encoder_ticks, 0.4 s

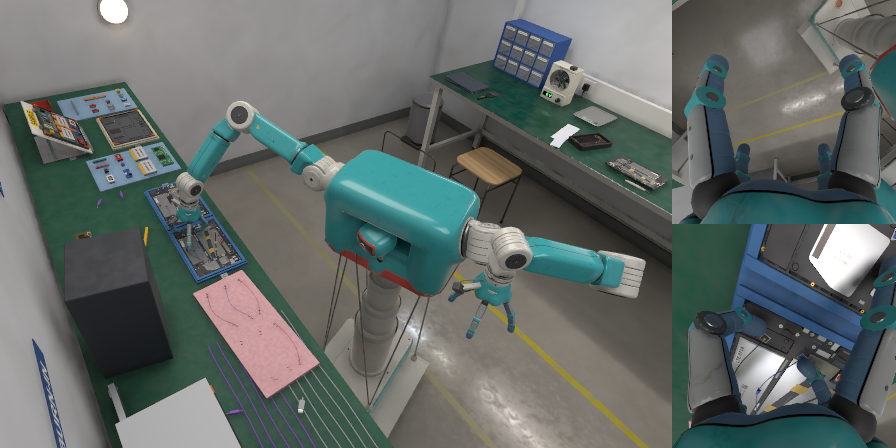R joints 10 113 -55 96 -71 37 33, 275 -680 18, 12 -11 -99, -73 66 -16, 47, tips 0 -31 112, 96 0 108, 0 29 108, -96 0 109. L joints 116 102 -75 130 -51 103 -33, 270 343 339, 0 0 -100, 0 -100 0, 126, tips 0 73 123, 73 0 123, 0 -73 123, -73 0 123. Torso joints 406. Base. Camera 1032 364 1181, -65 -37 -67, -55 84 7
2167,3329,1422,3142,1239,2468,2423,47,0,-31,112,96,0,108,0,29,108,-96,0,109,3363,3208,1198,3522,1471,3222,1668,126,0,73,123,73,0,123,0,-73,123,-73,0,123,406,0,0,2048

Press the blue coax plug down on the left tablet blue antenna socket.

2162,3305,1420,3130,1219,2459,2431,54,0,-31,112,96,0,109,0,36,116,-95,0,109,3364,3200,1198,3520,1472,3223,1673,126,0,73,123,73,0,123,0,-73,123,-73,0,123,405,0,0,2048
